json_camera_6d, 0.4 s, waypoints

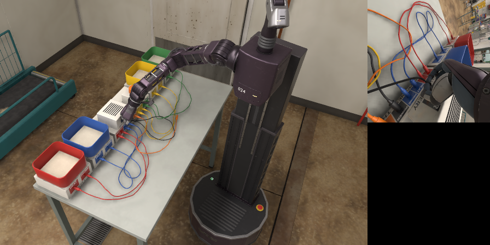R -289 -10 1654, -28 38 88, -41 78 -47, 0, tips 16 29 90, 17 43 91, 6 37 56, -8 33 50, -17 33 45. Base. Camera 1262, 4 -71 -70
{"arm": {"position": [-0.289, -0.010, 1.654], "rotation": [0.869, 0.491, 0.066, -0.407, 0.783, -0.470], "gripper": 0.000, "thumb": [0.016, 0.029, 0.090], "index": [0.017, 0.043, 0.091], "middle": [0.006, 0.037, 0.056], "ring": [-0.008, 0.033, 0.050], "little": [-0.017, 0.033, 0.045]}, "base": [0.000, 0.000, 0.000]}

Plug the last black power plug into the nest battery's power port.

{"arm": {"position": [-0.294, -0.013, 1.656], "rotation": [0.866, 0.496, 0.064, -0.412, 0.781, -0.469], "gripper": 0.000, "thumb": [0.016, 0.042, 0.084], "index": [0.018, 0.031, 0.083], "middle": [0.006, 0.038, 0.053], "ring": [-0.008, 0.034, 0.048], "little": [-0.017, 0.034, 0.044]}, "base": [0.000, -0.001, -0.001]}
